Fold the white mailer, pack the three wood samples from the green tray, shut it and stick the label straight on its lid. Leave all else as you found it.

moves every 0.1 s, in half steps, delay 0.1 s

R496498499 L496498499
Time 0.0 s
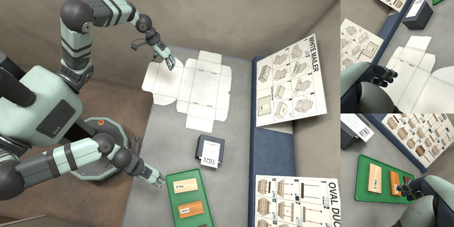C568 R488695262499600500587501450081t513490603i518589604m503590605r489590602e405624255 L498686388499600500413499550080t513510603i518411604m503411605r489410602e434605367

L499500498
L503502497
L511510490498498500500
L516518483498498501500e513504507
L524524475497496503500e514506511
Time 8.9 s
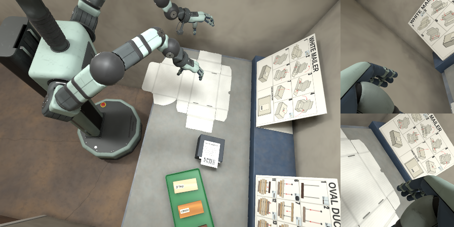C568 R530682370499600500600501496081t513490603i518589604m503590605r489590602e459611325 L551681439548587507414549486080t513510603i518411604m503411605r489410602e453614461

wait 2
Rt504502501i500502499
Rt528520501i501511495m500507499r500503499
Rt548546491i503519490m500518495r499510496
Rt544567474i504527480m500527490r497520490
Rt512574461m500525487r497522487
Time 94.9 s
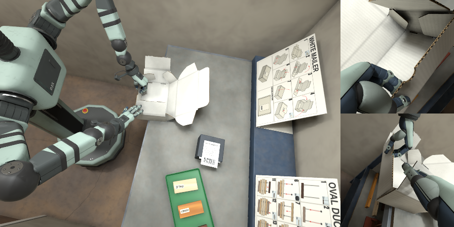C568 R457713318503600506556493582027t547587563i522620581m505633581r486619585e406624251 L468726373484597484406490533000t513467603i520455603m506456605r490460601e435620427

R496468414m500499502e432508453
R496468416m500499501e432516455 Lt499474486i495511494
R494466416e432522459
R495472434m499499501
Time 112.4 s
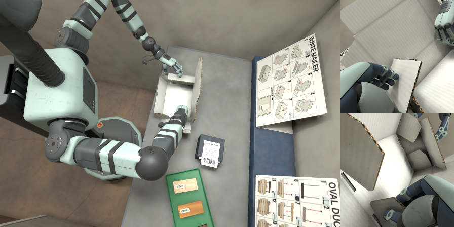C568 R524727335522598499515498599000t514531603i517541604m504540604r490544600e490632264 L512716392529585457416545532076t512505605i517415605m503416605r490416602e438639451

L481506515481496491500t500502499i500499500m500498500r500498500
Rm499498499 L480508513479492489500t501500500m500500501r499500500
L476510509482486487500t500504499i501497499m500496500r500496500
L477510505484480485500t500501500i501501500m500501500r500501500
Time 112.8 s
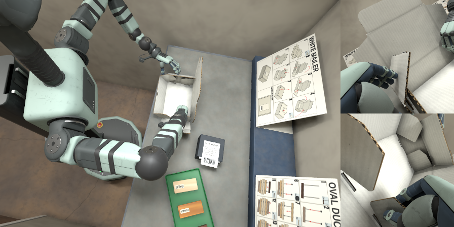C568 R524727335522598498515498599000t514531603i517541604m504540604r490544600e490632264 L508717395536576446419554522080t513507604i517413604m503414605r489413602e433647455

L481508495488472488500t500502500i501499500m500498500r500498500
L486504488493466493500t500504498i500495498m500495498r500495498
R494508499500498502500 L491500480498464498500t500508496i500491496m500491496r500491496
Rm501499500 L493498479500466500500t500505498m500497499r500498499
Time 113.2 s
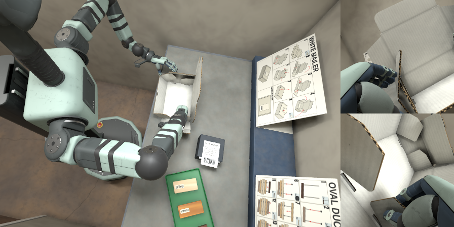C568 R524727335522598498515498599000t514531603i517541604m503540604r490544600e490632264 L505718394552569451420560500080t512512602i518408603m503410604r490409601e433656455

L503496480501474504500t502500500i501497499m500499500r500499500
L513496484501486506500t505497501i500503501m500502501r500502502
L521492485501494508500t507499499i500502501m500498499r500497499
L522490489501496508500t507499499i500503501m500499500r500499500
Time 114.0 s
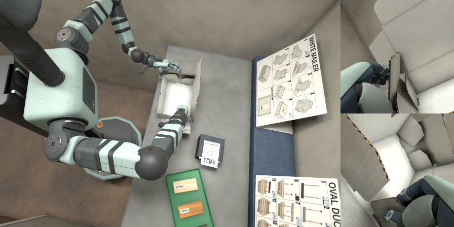C568 R524727335522598498515498599000t514531603i517541604m504541605r490544600e490632264 L511716390552577462416553491080t514517599i517405601m503405602r490405599e439651452

L522494485513522508500t499484505i500512504m500507501r500507503
L512498488513528506500t500472506i500517504m500509501
L506502489513532506500t501477504i501513503
L503504490515530506500t501484502m500505501
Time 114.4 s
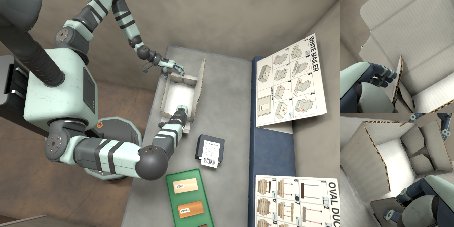C568 R524727335522598498515498599000t514531603i517541604m504541605r490544600e490632264 L515716388542582462413549510075t513502604i516416605m503413604r490411602e441643450

L501504490521524507500t500494501i501504501m500501501r500499500
L500506490527518506500t500507499i501496499m500496500r500497499
L501506492521510505500t499515497i501491497m500493499r500496499
L501504494t499516496i502490497m500493499r500496499
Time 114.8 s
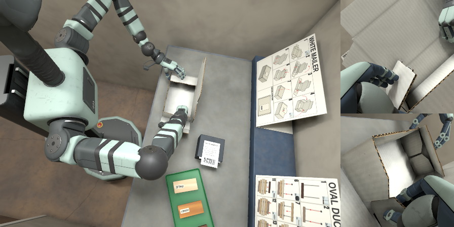C568 R524727335522598498515498599000t514531603i517541604m504541605r490544600e490632264 L515717387533589469415542531074t513501605i516416605m503413604r490410602e444637447

L500502498504500501500t499512497i502492498
Lt500506498
Lt500501500
Lt500498500
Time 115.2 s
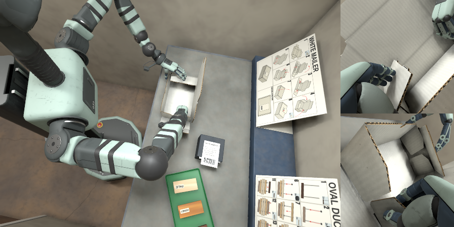C568 R524727335522598498515498599000t514531603i517541604m504541605r490544600e490632264 L515717386532590471415541532080t513516601i518405602m503407604r490407601e445636447

hold
Rt500525488i498477485m500499500 Lt500499500i500501500
L500500498i500502500
L501500496
Li500502501
hold
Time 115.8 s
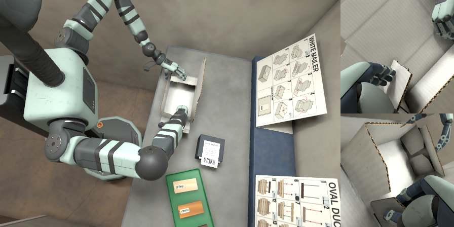C568 R524727335522598498515498599000t513531603i517541604m504541605r490544600e490632264 L515717386532590471415541532080t512514601i518406602m503407604r490407601e445636446

L498500500
L500500500500502500500i501502501m500501500r500501500
L512500502504508501500t500498501i500503501
L524502504510518503500t500493502i500505502m500502501
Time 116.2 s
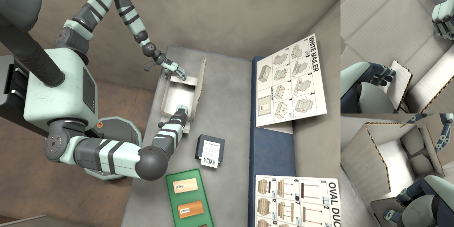C568 R524727335522598498515498599000t513531603i517540604m504541605r490544600e490632264 L516717386532590471415541534080t512514601i518408602m503408604r490408601e446636446

L524504502515520506500t500487503i500508502m500504501r500504501
L514508498519516509500t500479504i500512503m500506501r500505501
L505510495521512509500t500479503i500512503m500506501
L501512496523512510500t500483502
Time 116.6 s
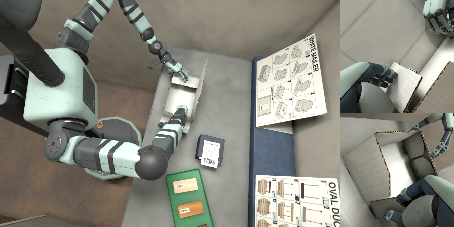C568 R524727335522598498515498599000t513531603i517540604m504541605r490544600e490632264 L519719387524595479418531549075t513502605i517416605m503412605r490412602e450631441

L493510503517520507500t500492501i500504501m500502500r500499500
L488508512511530506500t499497501i500502501m501504501r500502500
L485510518507536507500t498506500i501498501m501502501r500501500
L487510520505536507500t497513497i501495499m501499501r500497500
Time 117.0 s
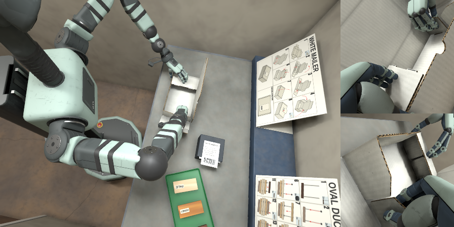C568 R524727335521598499515498599000t513531603i517540604m504541605r490544600e490632264 L518719389518597483428524565076t514500606i517413605m502409604r490413602e451628439

L491510517503538505500t499516495i501492497m501496499r500492498
L500510512501538504500t499508497i501496499m502503501r500498500
L507508507502538502500t500504498i501498498m503502500r500497499
L512506504502536502500t500499501i501502501m503505502r500501501
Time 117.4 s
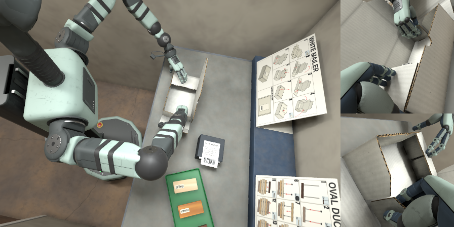C568 R524727335522598498515498599000t513531603i517540604m504541605r490544600e490632264 L518719391513597480447524581080t513514602i518406602m502404603r490408601e453630438

L514506502502538502500r500499500
L516506500500538502500t500496502i500504502m502504501r500501501
Rt500524489 L517508496498536502500m500505502r500503501
L517508494496536501500t500495502i500504502m500502501r500506501
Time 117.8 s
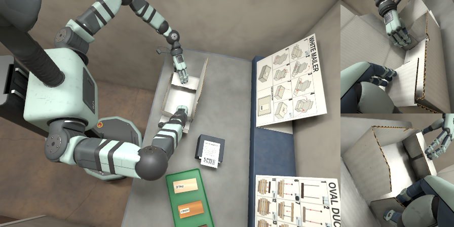C568 R524727335522598498515498599000t513531603i517540604m504541605r490544600e490632264 L522719392507597476470525592080t513511603i518410604m504408604r490409602e459636435

L517508493496534501500t500486504i500508503m500504501
L516508490496530501500t500478504i499512503m500506501r500503500
L512508490494526501500t501472502i499517503m500510502r500504500
L511506492492522501500t501472499i499518502m500511501r500505500
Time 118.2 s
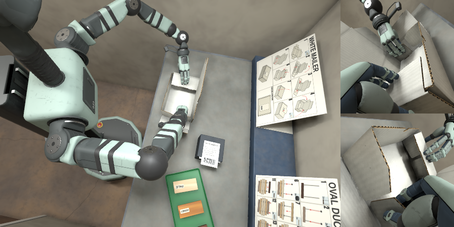C568 R524727335521598499515498599000t513531603i517540604m504541605r490544600e490632264 L525720390501596471491529595060t513490607i518419607m504414605r490415602e464646431

L509506493492518501500t501482498
L508504487492516499500t500478496i499515500m500506500
L509504483492514499500t499482497i500511500m500504500r500501500
Rm499500500 L507504483492514501500t499487497i500507499m500502500r500504500
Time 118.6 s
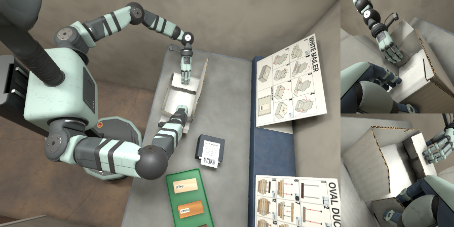C568 R524727336522598498515499599000t514530603i517540604m504540605r490544600e490632264 L527721389497594466502535594046t514485607i517428607m504424606r490419602e467655428

Ri498478486m500494495 L505512483506510499500t499493498i500503499m500499500r500505500
L504522484523504497500t498498498i500498499m500497500
L506528485533498495500t497504499i500494499m500495499
Ri498478485m501497498 L508530489537496496500t498506500i500493500m500496500
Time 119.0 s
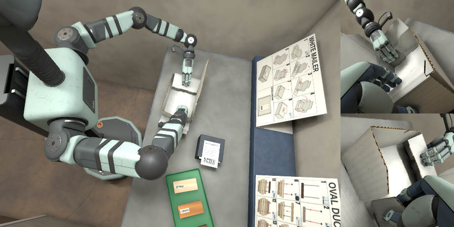C568 R524727335521598498515499599000t514530603i517540604m503538603r490544600e490632264 L528724388497597477505523597051t513488605i517426606m504421606r490423602e470653423

L509528495535494495500t500497499i500504500m500505500r500502500
L508524503527494496500t500496499i500508500r500501500
L507520509519500497500i500507499
L506514511510506498500t500497499i500505499m500504499r500501500
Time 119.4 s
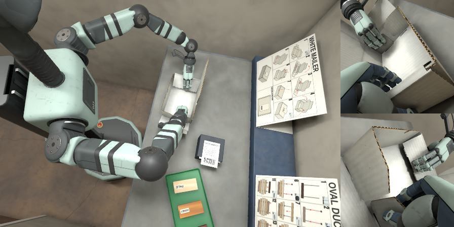C568 R524727335521598498515498599000t514530603i517540604m504539603r490544600e490632264 L530729388500600497504503600046t513486605i518429606m504425605r490424602e473646416

L504510513504514501500t500497499i500505499m500504499
L502508514500518500500t500496500i500505500m500505500
L502508514498520500500t500497500i500506500
L500506514498522500500t500497500i500505500m500504500r500501500
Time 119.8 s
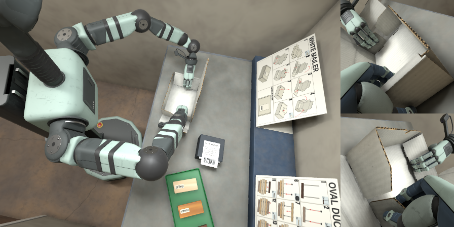C568 R524727335521598499514498599000t513530603i517540604m504540603r490544600e490632264 L532731391500600498515502599038t513482604i518433605m504430605r490424602e474652415

L500504512498514500500t500497500i500506500m500504500
L499504508500506500500t500496500
Lt500495499i500507499m500504500r500501500
Lt500494499i500508499m500504500
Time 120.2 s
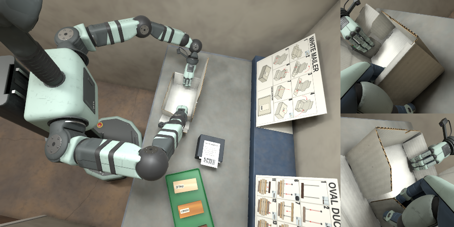C568 R524727335521598499514498599000t513530603i517540604m504540603r490544600e490632264 L532731392499600497522503597031t513478604i518435605m504433605r490425602e475657414

Lt500494499i500508499m500504500r500502500
Lt500494498i500509499m500504499
L498498502t500494498i500509499m500505499r500502500
Lt501494498i500509498m500505499r500502500
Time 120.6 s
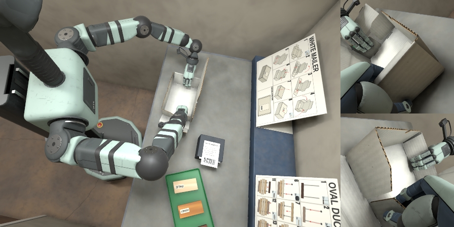C568 R524727335521598499514498599000t513530603i517540604m504540603r490544600e490632264 L532732392499600497522503597019t513471602i518440605m504438605r490427602e475657414

Lt501494498i500509498
Lt501493498i500509498m500504499r500502500
Lt501492498i500509498r500503500
Lt501491498i499509498m500503500
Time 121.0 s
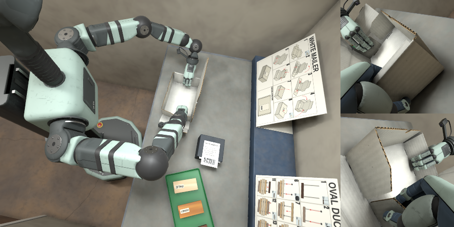C568 R524727335521598499514498599000t513530603i517540604m504540603r490544600e490632264 L532732392499600497522503598014t514469602i518443605m504441604r490430602e475657414

Lt501490497i499510498m500504500r500503500
Lt501489496i499511497m500505499r500503500
Lt501487495i500513496m500506498r500503500
Lt501486494i500513496r500503500
Lt501485494i500514496r500503500
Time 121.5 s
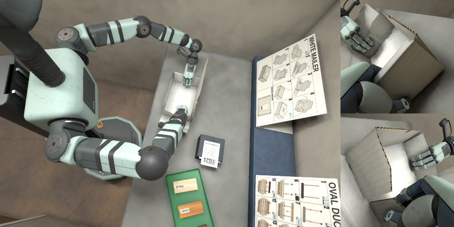C568 R524727335521598499514498599000t513530603i517540604m504540603r490544600e490632264 L532731393499600497522503598012t513468602i518444605m504443604r490434602e475657414

Lt502484493m500505499r500504499
L496498499t502483493i499514496m500505499r500504499
Lt502482492m500505499r500504500
Lt502481491i499514495m500506498
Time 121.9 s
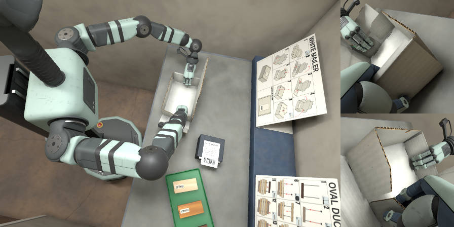C568 R524727335521598498514498599000t513530603i517540604m504540603r490544600e490632264 L532731393499600497522503598006t513466602i517448605m504446604r490439601e474657414

L497498495t502480490i500515494m500506498r500503500
Lt502480490r500504499
Lt503479489i500515494m500506498
L496500497t503477488i499516494r500503500
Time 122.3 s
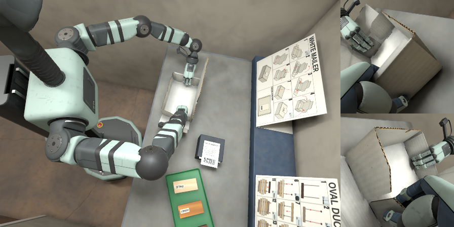C568 R524727335521598498514498599000t513530603i517540604m504539603r490544600e490632264 L532731393499600497522503598004t513465602i517449604m504447604r490443601e474657414

Lm500506498
L498500498t503477487i500517493r500502500
hold
Lm500507497r500503500
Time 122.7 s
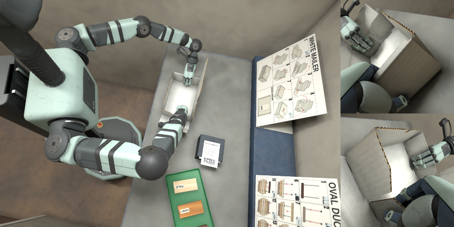C568 R524727335521598498514498599000t513530603i517540604m504540603r490544600e490632264 L532732393499600497522503598004t513464602i517449605m503447604r490445601e474658414

hold
hold
Rt499516494i499487493m500497499 L496498499492504489500t502480490i499515494m500506498
Rt500503499i500498499m500499500 L496498501483506477500t501484493i499513496m500505499
R496508499t500499500i500501500m500501500r500501500 L494498501480506471500t501487494i499511496m501503499
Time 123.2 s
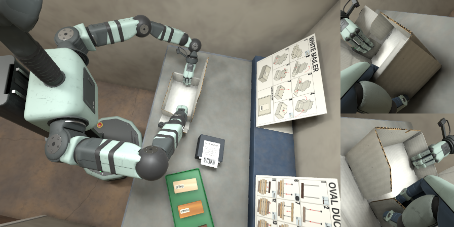C568 R524728335521598499514498599000t513529604i517540604m504540604r490544600e490632264 L532732393507599491525507597004t513465602i517449605m503447605r490446602e473657417

R496504499t500501500i500499500m500500499 L493498503480508471500t500489496i500510497
R496476499t500501500i500500499 L495498503478508470500t500491496i500509497m500502499r499501500
R496444497t500501500m500501500r500501500 L495498503478508470500t500492497i500508497
R494414489502500500500t500497499i500503499m500504500r500504500 L493498505480508473500
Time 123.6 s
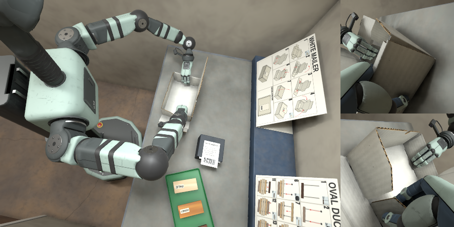C568 R524723335521598499514499599001t513528604i517542604m504541604r490545600e488629263 L533731393526593475532516593005t513465602i518448605m503447605r489446602e470657424

R488404474506502503500t500498500r500503500 L491502505482506475500t500493497i500508497m500502499
R480416457517504505500t500495500i500508501m500507501r500506501 L493512503489504482500r500502500
R474440442529508508500t500497500i500507501m500507500 L494522501t499493498
R471460437535508511500t500495501i500509502m500510501r500507501e451532383 L494532499
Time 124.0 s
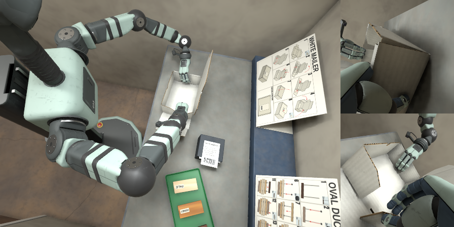C568 R519706328518598509517488598013t513524604i517549604m504549604r490551601e479622249 L533730393536587466537520591005t514465602i518448605m503447605r489447602e468661426

R471470437537508512500t500498501i500505501m500505501r500504501 L494538499t500495498i499506498
R471478437537506510500t500495501i500506501m500506501r500506501 L492536501t500498499i500502500m500501500
R469484435538506506500t500498500i500503500m500502500r500503500 Lt499500499i500499500m500499500r500499500
R468494430536504501500t500495500i500505500m500505500r500505500
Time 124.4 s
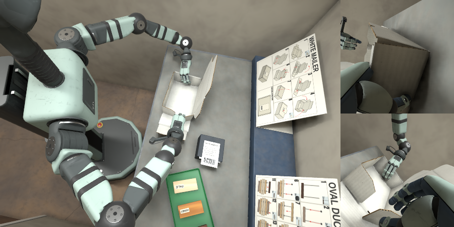C568 R513701314513593535524463590024t513520605i517556606m504557605r490558602e465633226 L533731393534588467537520591007t516467603i518448605m503447605r489447602e468663425

R469508425537502497500t500499500i500501500m500501500r500501500 Lt499500500i500499500m500498500r500498500
R473528427535500493500t500496500i500504500m500504500r500504500 L487534504t499500500i500498500m500498500r500498500
R479550440531500493500t500494500i500506500m500506500r500506500 L487538506t499501500r500498500
R491576476519500495500t500490500i500510500m500509500r500509500 L487538506m500500501
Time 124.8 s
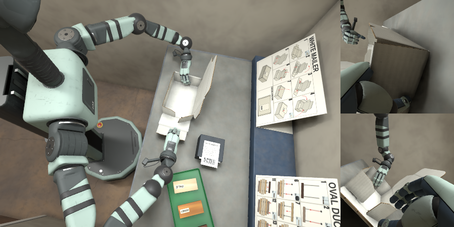C568 R508706300517581557522441577033t513515605i517561605m504561605r489563602e450649213 L533732392534588467537519591010t515468603i518445605m503445604r489445602e468663425

R503588509t500489500i500511500m500510500r500510500 Lm500501500
R505562521t500493500
Rt500497500m500504500r500503500
R501500504t500501500 Lt499503500
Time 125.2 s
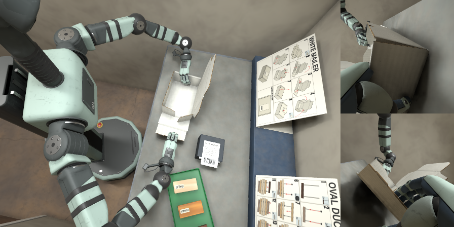C568 R508718301517579559522438576053t512506605i517571605m504571605r489572602e459651217 L533732393534588467537520591010t514469603i518445605m503446605r489445602e468663425

hold
R500498502 Lt499504502i499502500m500501501r500502500
R497492493500500500500 L491528505t499501502i499505500m500504501r500505500
R494486485 L489520504t499499501r500505500
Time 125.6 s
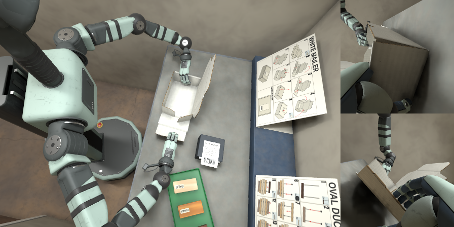C568 R508718300518579559522438576052t512507605i517571605m504571605r489572602e458651217 L533732393534588467537520591013t513473604i517447605m503447606r489447602e468663425

R493482479 Lt499496500i500501500m500506500r500505500
R491482476 L491518503t500495500i500499500m500500499r500501500
R489484476 L494512501505496493500
R490490474 L496504499514492490500t500500499i500501500m500502499r501501500
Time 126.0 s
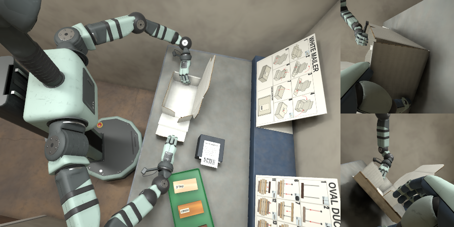C568 R506715295518579559522438576052t512507605i517571605m504571605r489572602e450652213 L533731392536588469536518591008t513469605i517447606m503448605r489449603e469660426

R490492474 L498496500520490491500t501489495i500509497m500507498r501503499
R490492474 L500492500520490491500t503477489i500515494m501510497r501505498
R492492485 L500492500t504470483i499518492m501511495r500506498
L498494502505498495500t503471484r500504498
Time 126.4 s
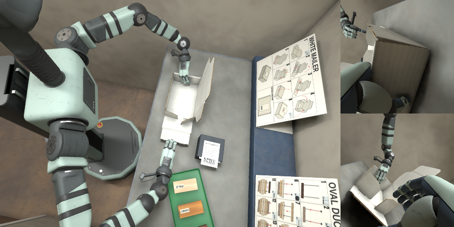C568 R505713291518579559522438575052t512507605i517571605m504571605r489572602e442655210 L533730393541589481531505595003t514467603i517450605m504451605r490451602e470647422

Lm500510495
hold
Lr500502500
hold
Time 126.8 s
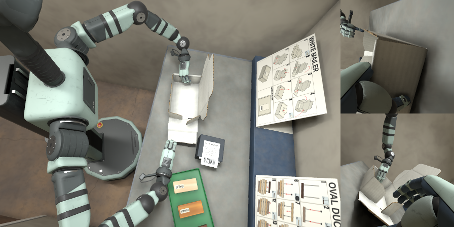C568 R505713291517579559522438576052t512507605i517571605m504571605r489572602e442655210 L533730393542589482531504595003t513467603i514450604m503452605r489452601e470646422

hold
hold
L500504500499500506500
L500506500500500512500
